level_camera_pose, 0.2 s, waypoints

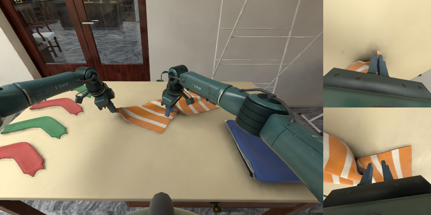R 36 456 507, -13 99 8, -54 0 -84, 25. L -231 449 518, 20 96 20, -24 -15 96, 4. Base. Head 0 40. Camera 649, 0 64 76, 100 0 0
R509614377487599508446500416025 L442612380520596520476485596004 B500500500 E500500

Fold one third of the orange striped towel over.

R506613370486599510442500419032 L442612380520596520475485596001
